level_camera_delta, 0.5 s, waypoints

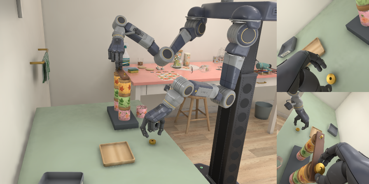R -89 270 1208, -1 100 -1, -3 -1 -100, 25, tips 15 26 124, 24 66 126, 6 65 125, -10 40 66, -21 39 59. L 78 491 910, 0 100 0, 97 -1 26, 41, tips 15 -19 124, 24 -75 125, 6 -75 125, -10 -41 66, -22 -39 60. Base. Camera 1344, 1 32 95, 100 -3 0

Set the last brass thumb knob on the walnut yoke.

R501501501501483499482t501513497i499493498m500495498r500500496l501501496 L500499500500500500501t500500500m500500500r500500500l500500500 B500500500
